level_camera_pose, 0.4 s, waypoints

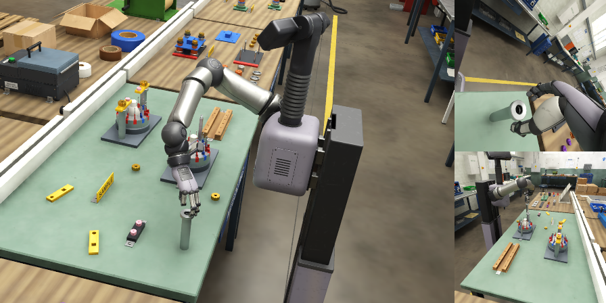R -14 847 1115, 0 100 0, 47 0 -88, 56, tips 12 5 105, 20 73 106, 5 74 105, -9 34 55. Base. Camera 1000, 6 51 86, 99 -11 0
R497712529500600500547500412056t500500500i500500500m500500500r500500500 B500500500

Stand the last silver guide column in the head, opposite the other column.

R497718528500600500547500412056r500500499
